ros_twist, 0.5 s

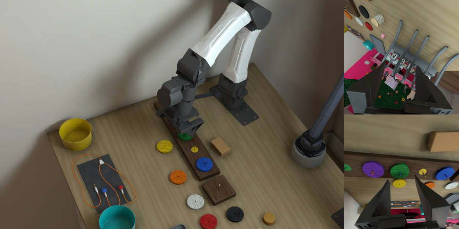R 282 -261 56, 26 5 -96, -18 98 0, 62. L 302 336 143, 58 -41 -71, 14 90 -41, 75. Camera 939 675 1433, -36 -55 -75, -84 55 0

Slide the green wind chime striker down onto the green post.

right_twist: {linear: {x: -0.008, y: -0.006, z: -0.032}, angular: {x: -0.02, y: 0.02, z: 0.01}}
right_gripper: {position: 0.062}
left_twist: {linear: {x: 0.000, y: 0.000, z: 0.000}, angular: {x: 0.00, y: 0.00, z: 0.00}}
left_gripper: {position: 0.075}
